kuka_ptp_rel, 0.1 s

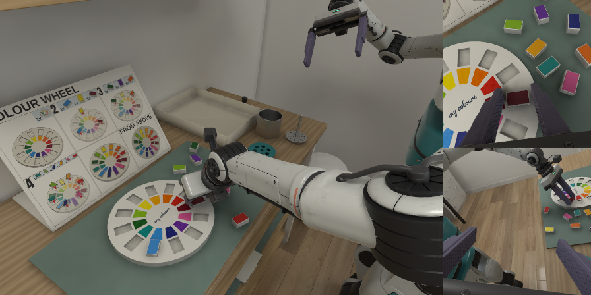R joints 61 36 -37 100 -63 89 -16, 400 -37 340, -27 81 -52, 90 2 -43, 128. L joints 72 76 -97 97 -95 34 -4, 529 386 49, 50 -24 -83, -43 -90 0, 45. Torso joints 392. Base. Camera 193 780 576, 46 -67 -58, -81 -59 4

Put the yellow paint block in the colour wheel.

L: PTP_REL {A1 0.66, A2 0.54, A3 0.29, A4 1.94, A5 -2.02, A6 1.38, A7 3.01}
